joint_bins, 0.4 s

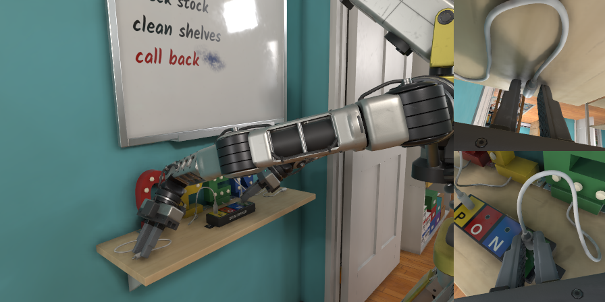R joints 68 30 -92 95 -149 36 49, 552 5 51, 61 51 -61, 64 -77 0, 11. L joints 76 26 -97 45 53 -88 -63, 579 393 16, 0 65 -76, -100 1 1, 21. Torso joints 385. Camera -43 813 381, 62 -76 -17, -78 -63 -4

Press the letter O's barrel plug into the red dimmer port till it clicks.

130 128 127 127 132 126 125 61 128 127 128 126 128 128 127 0 128
